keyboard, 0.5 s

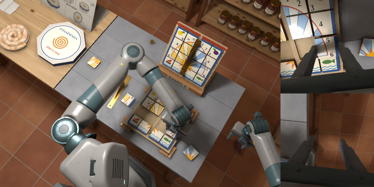R 481 1311 281, 0 100 0, 80 -1 -61, 68. L 180 1352 343, 0 100 0, 83 0 -56, 57. Base. Camera 1407, 1 93 38, 100 -1 0

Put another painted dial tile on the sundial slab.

L> a1 f11 s1 x10
